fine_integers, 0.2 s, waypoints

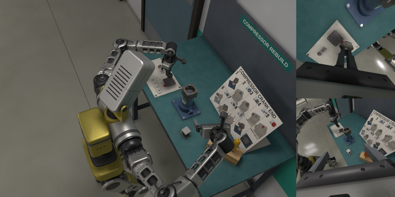R 394 -228 1252, 28 76 -59, 94 -34 0, 110. L 485 302 973, 1 0 -100, -82 -58 -1, 9. Base. Camera -154 -715 2343, 26 52 -81, 91 -41 3
39361,-22798,125195,-19784,-13842,-10092,11000,48464,30202,97277,-27853,14447,-64,856,0,0,0

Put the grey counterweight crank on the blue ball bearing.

39359,-22805,125220,-19778,-13840,-10096,11000,49818,26016,99577,-26636,16589,-68,0,-18,-1,2
